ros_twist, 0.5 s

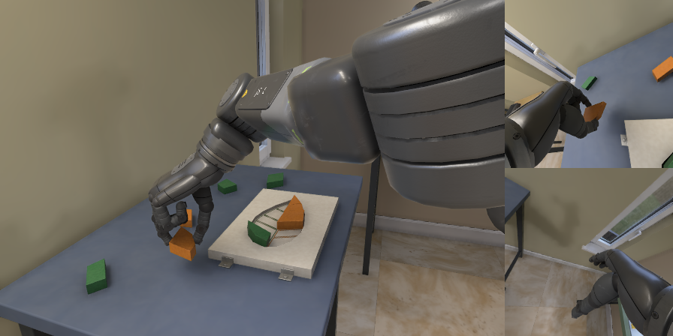R 313 -429 1069, 0 0 -100, 98 -17 0, 96, tips 15 -12 123, 21 106 124, 4 106 125, -13 107 122, -28 104 102. L 420 404 932, 2 2 -100, -84 -55 -3, 16, tips 15 -25 124, 15 -68 125, 7 -44 64, -10 -41 58, -21 -40 52. Camera 84 748 1201, 49 -81 -33, -86 -51 -3

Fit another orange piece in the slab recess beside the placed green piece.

right_twist: {linear: {x: -0.001, y: 0.000, z: 0.000}, angular: {x: 0.00, y: 0.00, z: 0.00}}
right_gripper: {position: 0.096}
right_thumb: {thumb_x: 0.000, thumb_y: 0.000, thumb_z: 0.000}
right_index: {index_x: 0.000, index_y: 0.000, index_z: 0.000}
right_middle: {middle_x: 0.000, middle_y: 0.000, middle_z: 0.000}
right_ring: {ring_x: 0.000, ring_y: 0.000, ring_z: 0.000}
right_little: {little_x: 0.000, little_y: 0.000, little_z: 0.000}
left_twist: {linear: {x: -0.056, y: -0.084, z: -0.001}, angular: {x: -0.01, y: 0.00, z: -0.72}}
left_gripper: {position: 0.002}
left_thumb: {thumb_x: 0.000, thumb_y: 0.000, thumb_z: 0.000}
left_index: {index_x: 0.000, index_y: 0.000, index_z: 0.000}
left_middle: {middle_x: 0.000, middle_y: -0.002, middle_z: -0.001}
left_ring: {ring_x: -0.002, ring_y: -0.004, ring_z: -0.004}
left_little: {little_x: -0.001, little_y: -0.002, little_z: -0.002}
